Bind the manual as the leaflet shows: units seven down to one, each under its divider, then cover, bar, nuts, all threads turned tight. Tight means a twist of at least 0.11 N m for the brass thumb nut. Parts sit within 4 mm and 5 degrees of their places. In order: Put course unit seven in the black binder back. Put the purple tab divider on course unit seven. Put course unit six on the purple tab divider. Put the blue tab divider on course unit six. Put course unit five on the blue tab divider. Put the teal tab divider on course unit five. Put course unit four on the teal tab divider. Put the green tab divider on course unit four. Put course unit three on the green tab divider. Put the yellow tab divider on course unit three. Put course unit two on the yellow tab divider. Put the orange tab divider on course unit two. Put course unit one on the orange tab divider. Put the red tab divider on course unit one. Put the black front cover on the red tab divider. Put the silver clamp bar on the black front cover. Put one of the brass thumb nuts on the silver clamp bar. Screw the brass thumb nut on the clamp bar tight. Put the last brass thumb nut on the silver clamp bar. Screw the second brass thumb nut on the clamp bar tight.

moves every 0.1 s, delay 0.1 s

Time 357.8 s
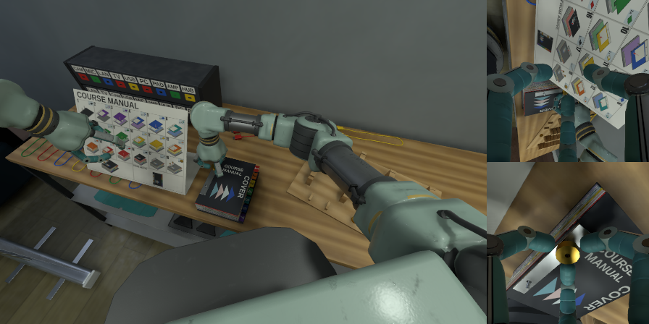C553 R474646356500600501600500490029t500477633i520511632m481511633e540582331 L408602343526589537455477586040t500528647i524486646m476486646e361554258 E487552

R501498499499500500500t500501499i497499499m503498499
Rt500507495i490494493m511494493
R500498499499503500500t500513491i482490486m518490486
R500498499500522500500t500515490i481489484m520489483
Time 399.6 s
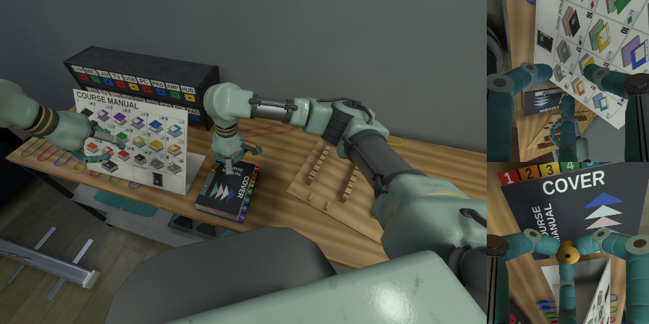C553 R486627345500600500418500443018t500482632i515508632m485507632e558575334 L408602343526589537455477586040t500528647i524486646m476486646e361554258 E487552

R449522477500472501500
R461523480500478501500
R475519486501486501500
R487514492
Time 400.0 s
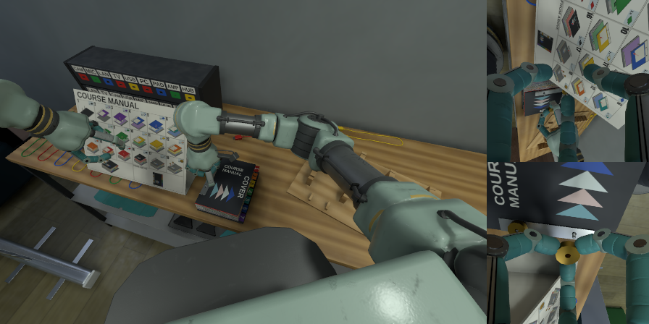C553 R471634339500600499437500422018t500482632i515508632m486508632e541582331 L408602343526589537455477586040t500528647i524486646m476486646e362554258 E487552

R496509496500497501500
R500504498500499500500
hold
hold
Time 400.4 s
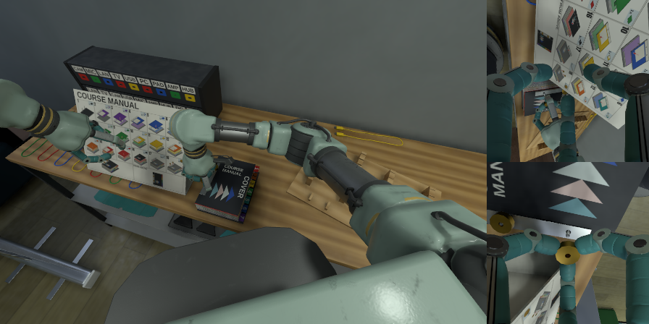C553 R467638337500600499442499418018t500482632i515508632m486508632e537586329 L408602343526589537455477586040t500528647i524486646m476486646e362554258 E487552

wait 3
R502498499
R503498499
hold
hold
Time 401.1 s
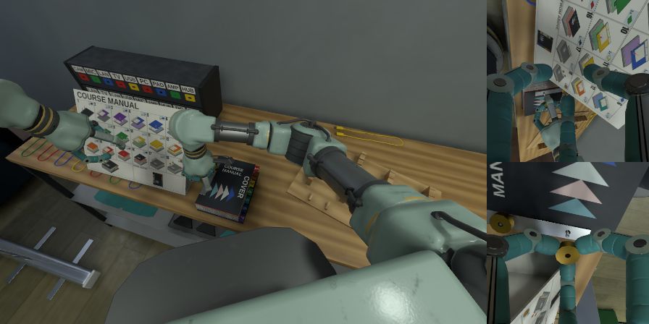C553 R468638337500600500442500418018t500482632i515508632m486508632e537586329 L408602343526589537455477586040t500528647i524486646m476486646e362554258 E487552

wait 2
R501500500
R501501500
R501505500
R501507499
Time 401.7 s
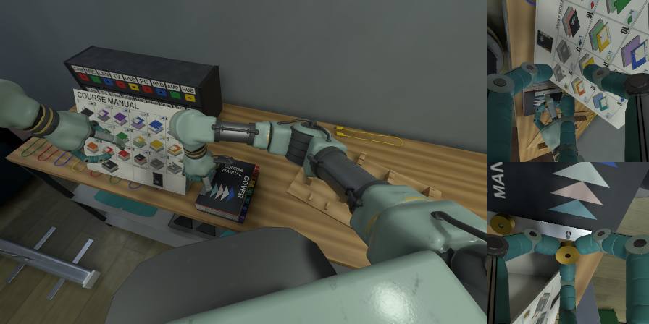C553 R468639338500600500442500419018t500482632i515508632m486508632e538586329 L408602343526589537455477586040t500528647i524486646m476486646e362554258 E487552

R502510499
R502510499e498512494
R501508499
R501505499
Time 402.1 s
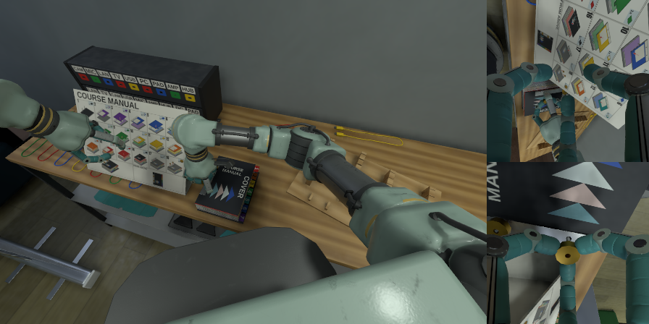C553 R468642338500600500442500418018t500482632i515508632m486508632e538588328 L408602343526589537455477586040t500528647i524486646m476486646e362554258 E487552

hold
Ri488495492
R501499499
hold
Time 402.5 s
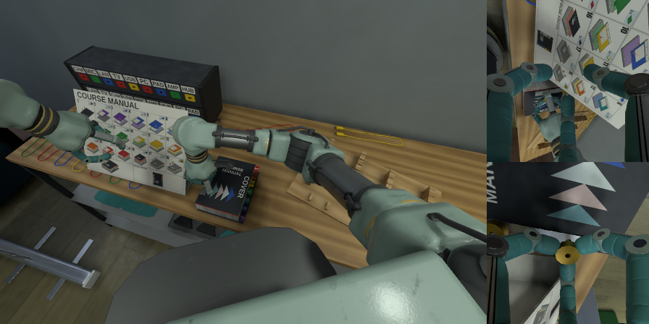C553 R468643338500600500442500418018t500482632i515508632m486508632e537590327 L408602343526589537455477586040t500528647i524486646m476486646e362554258 E487552

hold
R501499499
R501500499
R501501499
R501502499
R501502499
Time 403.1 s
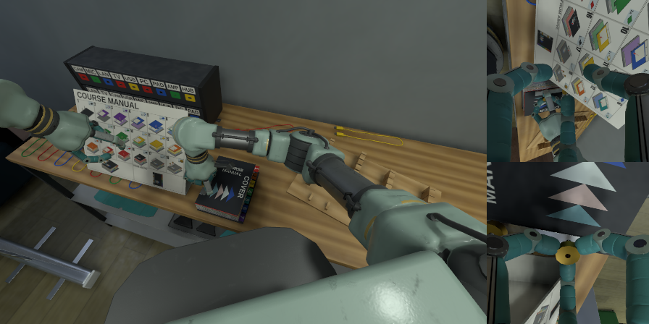C553 R468644338500600500442500418018t500482632i515508632m486508632e537590327 L408602343526589537455477586040t500528647i524486646m476486646e362554258 E487552

R501502499
R502502499
R502502499
R502502499
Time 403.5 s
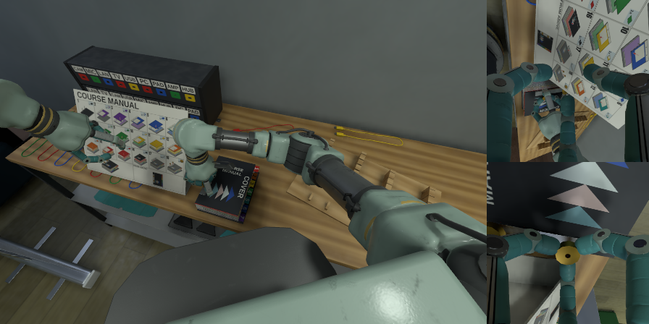C553 R468645338500600500442500418018t500482632i515508632m486508632e537591326 L408602343526589537455477586040t500528647i524486646m476486646e362554258 E487552

R501502499
R501502499
R501502499
R501502499
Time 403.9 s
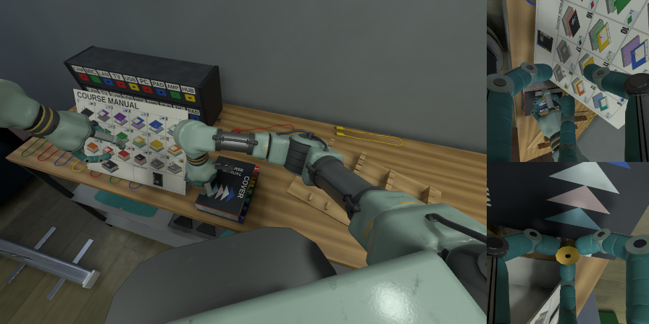C553 R468646338500600499442500418018t500482631i515508632m486508632e537592326 L408602343526589537455477586040t500528647i524486646m476486646e362554258 E487552

R501498499
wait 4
R502498499
Rt500505497m511497494
hold
R503497499
R503497499501515500500t500504498i489494493m510497495
R503497499501536500500
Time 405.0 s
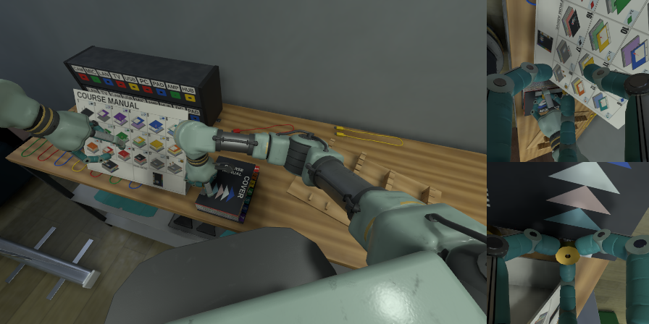C553 R468646337500600500442500418018t500482631i515508632m485508632e537592326 L408602343526589537455477586040t500528647i524486646m476486646e362554258 E487552

R503497499501555500500i490495493
R503497499500566500500t500503498e500492504
R502497499500570500500i491496494m509497495
R502497499500571500500
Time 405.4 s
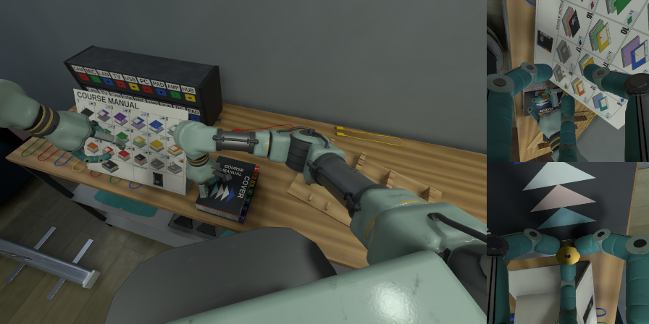C553 R468646337500600500412500453019t500482632i515508632m485509633e538590327 L409602343526589537455477586040t500528647i524486646m476486646e362554258 E487552

R502497499500571500500m508496495
R502497499500572500500t500503499
R502498500500572501500i490497494e500492504
R502498500500572501500m508494494
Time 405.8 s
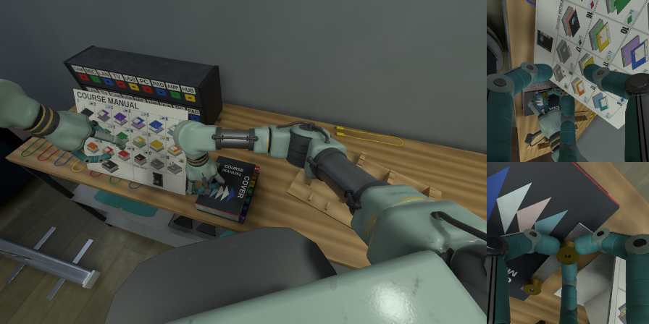C553 R468646337501600500404500528019t500482632i515507632m486510633e538586328 L409602343526589537455477586040t500528647i524486646m476486646e362554258 E487552

R502498499500571500500i490498494
R503497499500571500500
R503497499500571500500m507494495e498489504
R503497500500572500500i490498495
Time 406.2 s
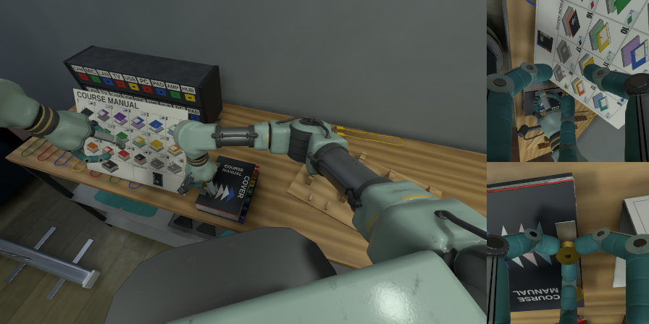C553 R468646337500600500442500582019t500482632i515507632m486510633e538583330 L408602343526589537455477586040t500528647i524486646m476486646e362554258 E487552

R502498499500572500500
R502498499501571500500i490499495e498493502
R502498499501556500500
R503498499500535500500t500502498
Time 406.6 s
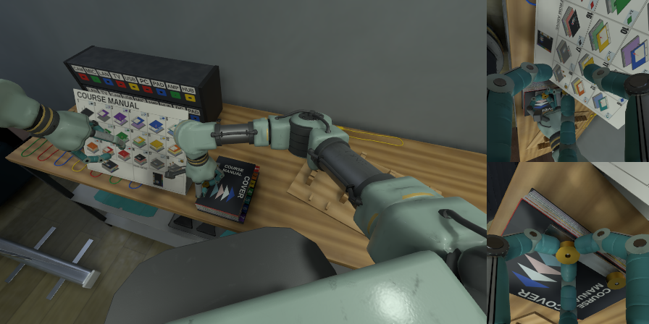C553 R468646337501600500525500597019t500482632i515508633m485510633e538580331 L409602343526589537455477586040t500528647i524486646m476486646e362554258 E487552

Rm507495495
hold
Rt500503499i490498494m508494495
Rt500504498i488498493m509494494
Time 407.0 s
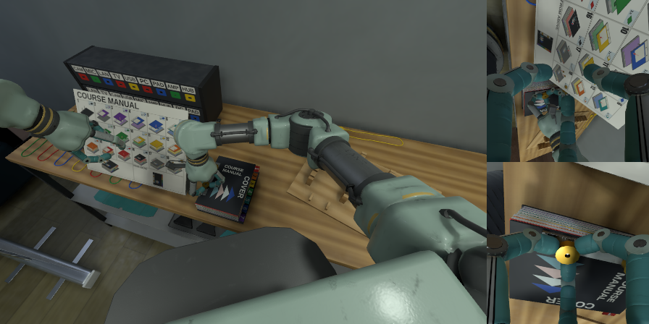C553 R468646337501600499553500585019t500481632i515508633m485509633e538579331 L409602343526589537455477586040t500528647i524486646m476486646e362554258 E487552

Rt500503499i492498496m506496496
R502497498501500501500t500501499i498500499m501499499
R502497498501494501500t500499500i501501500m499501500
R502498498501473501500t500497500i502501500m498502500
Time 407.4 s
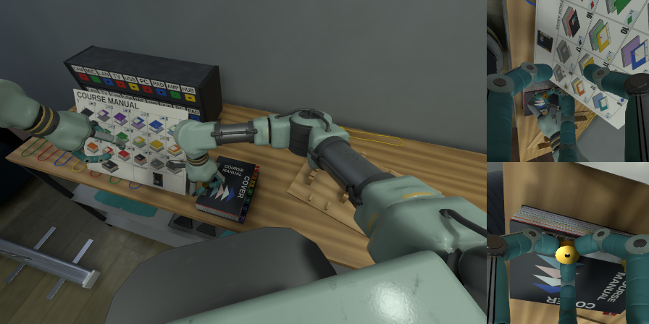C553 R468646337501600500553500585020t500481632i515508633m485509633e538579331 L409602343526589537455477586040t500528647i524486646m476486646e362554258 E487552

R502498498500451501500t500496500i502502500m497502500
R501499499500435501500t500496500i502502499m497502500
R501499499500428500500t500499500i502501499
R501499499500426500500e498513495
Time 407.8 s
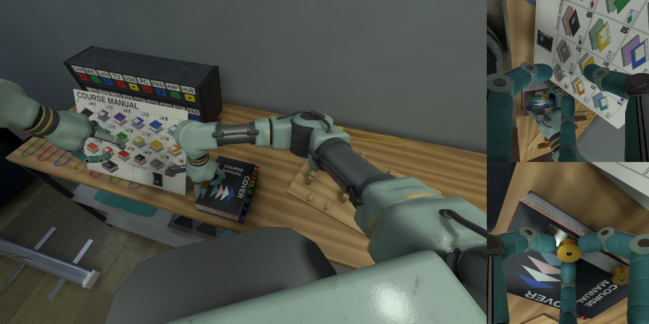C553 R468646337500600500516500599027t500477632i519511633m482511633e539580331 L408602343526589537455477586040t500528647i524486646m476486646e361554258 E487552

R501498499500425500500
R501498499500425500500i501501500m498501500
R501498499500425500500t500499500
R501499499500425500500
